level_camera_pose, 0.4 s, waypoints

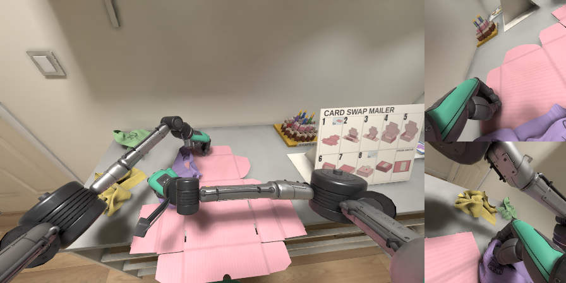R -168 453 250, -18 97 19, -72 -26 65, 0, tips 14 44 122, 22 50 126, 3 47 125, -12 47 121, -28 85 110. L -37 474 459, 1 100 2, -87 2 -49, 0, tips 13 -49 121, 21 -50 124, 4 -49 124, -13 -51 122, -28 -53 109. Base. Head -6 33. Camera 490, 1 66 75, 100 -1 0
R458613313482597519428474565000t500500500i500500500m500500500r500500500l500500500 L491618365501600502413502451000t500500500i500500500m500500500r500500500l500500500 B500500500 E500500

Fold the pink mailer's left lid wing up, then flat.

R457613311482597518428475565000t507534479i496475487m502488493r500501500l500501500 L490621365500600501413501450000t508468479i498520489m501510494l500499500 E501500
